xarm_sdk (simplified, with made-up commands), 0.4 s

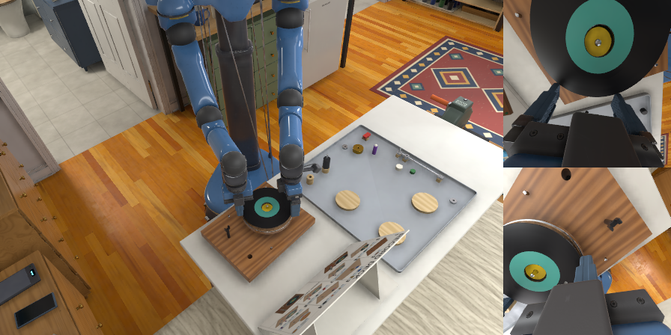R 708 -110 104, 5 -2 -100, -1 -100 2, 0. L 707 71 105, -1 2 -100, -100 0 1, 94. Base. Camera 1448 -133 1109, -68 7 -73, 17 98 -6
right.set_servo_cartesian([707.6, -110.2, 103.9, 179.0, -3.0, -0.3])
right.set_gripper_position(0)
left.set_servo_cartesian([706.8, 71.3, 104.8, 179.7, 0.9, -90.0])
left.set_gripper_position(850)
base.move(0.0, 0.0, 0.0)

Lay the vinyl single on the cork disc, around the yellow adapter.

right.set_servo_cartesian([708.1, -102.2, 101.2, 180.0, -2.9, 0.3])
left.set_servo_cartesian([708.8, 67.0, 102.3, 179.9, -0.1, -89.8])
left.set_gripper_position(848)
base.move(0.1, 0.0, 0.0)
